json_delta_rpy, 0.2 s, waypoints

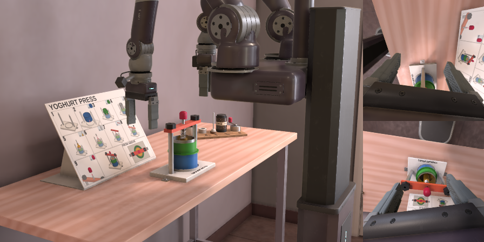R 292 -114 287, 1 -1 -100, -31 95 -1, 94. L 384 132 214, 0 0 -100, 96 -27 0, 94. Base. Camera -441 1308 506, 49 -85 -20, -86 -50 0

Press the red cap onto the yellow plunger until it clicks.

{"right": {"position": {"x": -7.5, "y": -2.7, "z": 0.3}, "rotation": {"roll": -0.2, "pitch": 0.4, "yaw": 0.0}}, "left": {"position": {"x": 0.3, "y": 0.4, "z": -0.3}}, "base": {"forward": 0.1, "left": -0.1, "turn_left": 0.0}}
